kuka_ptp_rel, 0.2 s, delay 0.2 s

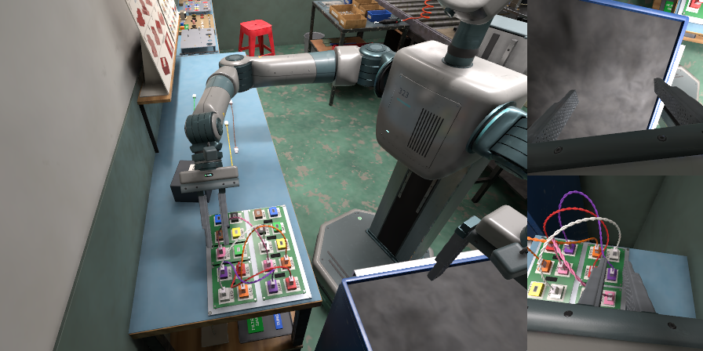R joints 87 30 -84 89 -82 52 -16, 722 15 930, 23 66 -72, 95 -33 0, 27. L joints 128 68 -101 117 -66 106 -130, 452 400 1063, 0 0 -100, 0 -100 0, 128. Torso joints 591. Base. Camera 805 403 1509, -33 -63 -70, -88 47 -1

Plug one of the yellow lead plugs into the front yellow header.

R: PTP_REL {A1 0.15, A2 5.04, A3 1.05, A4 3.07, A5 1.85, A6 1.42, A7 -1.80}
L: PTP_REL {A1 -0.02, A2 -0.02, A3 -0.01, A4 -0.05, A5 -0.01, A6 0.00, A7 -0.04}
